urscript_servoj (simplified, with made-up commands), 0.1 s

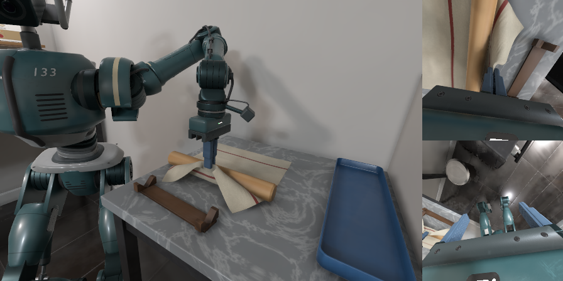R joints 137 18 -104 82 -47 98 -118, 413 -54 288, 0 0 -100, 0 -100 0, 110. L joints 36 127 -44 131 112 -70 57, 241 438 73, 0 -1 -100, 70 -72 1, 2. Torso joints 251. Base. Camera 691 342 294, -92 20 -33, 20 98 3
right: servoj([2.3857, 0.3154, -1.8232, 1.4377, -0.8144, 1.7110, -2.0652])
right: rq_move(0)
left: servoj([0.6231, 2.2164, -0.7636, 2.2890, 1.9580, -1.2185, 0.9966])
left: rq_move(250)
set_torso([0.251])
set_base([0.000, 0.000, 0.0000])

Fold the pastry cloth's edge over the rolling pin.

left: servoj([0.6845, 2.2813, -0.8591, 2.2751, 1.9762, -1.2118, 0.8921])
left: rq_move(255)
